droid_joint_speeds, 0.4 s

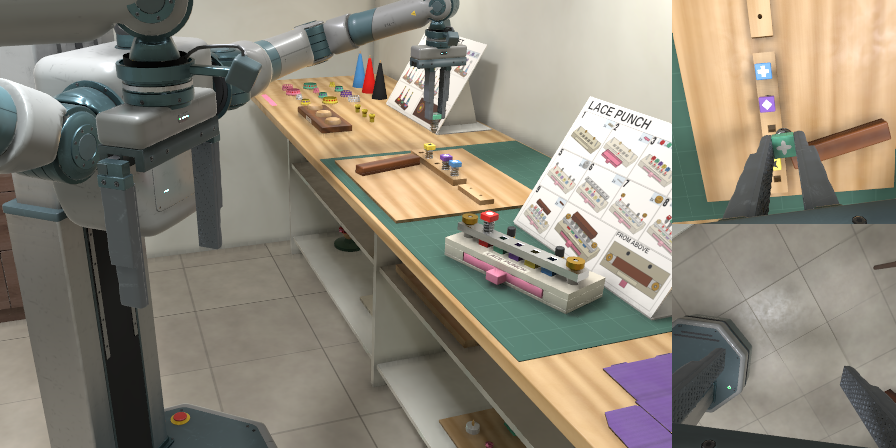R joints -2 116 20 119 -59 92 -145, 400 -449 1073, 0 0 -100, 0 -100 0, 128. L joints 91 92 -73 95 -89 108 -46, 408 688 963, 0 1 -100, -75 -66 0, 23. Torso joints 593. Base. Camera 774 -987 1382, -32 86 -39, 94 35 0

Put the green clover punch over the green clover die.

[0.00, -0.01, -0.01, 0.01, -0.01, -0.01, 0.01, 0.00, 0.02, -0.30, 0.00, 0.29, 0.11, -0.01, 0.72, 1.00, 0.007, 0.000, 0.000, 0.000]
